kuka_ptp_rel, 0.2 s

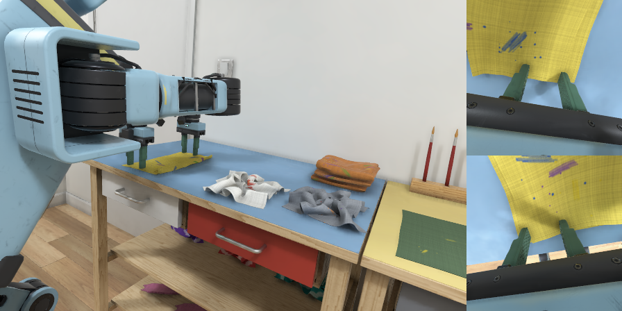R joints 126 9 -96 105 90 -85 97, 412 32 795, 0 -1 -100, -1 -100 1, 46. L joints 122 -9 -91 24 90 -88 -148, 680 29 795, 0 0 -100, 2 100 0, 46. Torso joints 292. Base. Camera -200 -667 1058, 85 47 -23, 50 -86 9

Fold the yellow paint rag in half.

R: PTP_REL {A1 -0.06, A2 0.19, A3 -0.03, A4 0.24, A5 -0.25, A6 0.22, A7 0.24}
R: GRIP(46.3)
L: PTP_REL {A1 -0.03, A2 -1.49, A3 0.01, A4 -2.92, A5 0.04, A6 -0.34, A7 -1.38}
